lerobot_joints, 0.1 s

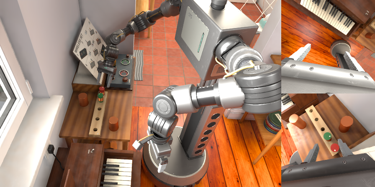R joints 28 42 -45 89 -48 -20 47, 537 -246 898, 37 45 -81, 78 -63 0, 63. L joints -43 130 24 114 -54 15 142, 451 445 1168, 0 0 -100, 0 -100 0, 110. Torso joints 923. Base. Camera 670 821 1941, -24 -65 -73, -96 28 6
{"right_j1.pos": 28.2, "right_j2.pos": 41.7, "right_j3.pos": -44.8, "right_j4.pos": 88.8, "right_j5.pos": -48.3, "right_j6.pos": -20.4, "right_j7.pos": 46.7, "right_grip.pos": 57, "left_j1.pos": -43.4, "left_j2.pos": 130.3, "left_j3.pos": 23.8, "left_j4.pos": 113.7, "left_j5.pos": -54.4, "left_j6.pos": 15.4, "left_j7.pos": 142.0, "left_grip.pos": 100, "t1.pos": 923.0, "forward.pos": 0.0, "left.pos": 0.0, "turn_left.pos": 0.0}

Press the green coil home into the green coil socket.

{"right_j1.pos": 29.3, "right_j2.pos": 39.0, "right_j3.pos": -45.8, "right_j4.pos": 85.4, "right_j5.pos": -47.6, "right_j6.pos": -20.6, "right_j7.pos": 44.7, "right_grip.pos": 57, "left_j1.pos": -43.4, "left_j2.pos": 130.3, "left_j3.pos": 23.8, "left_j4.pos": 113.9, "left_j5.pos": -54.5, "left_j6.pos": 15.4, "left_j7.pos": 142.1, "left_grip.pos": 100, "t1.pos": 923.0, "forward.pos": 0.0, "left.pos": 0.0, "turn_left.pos": 0.0}
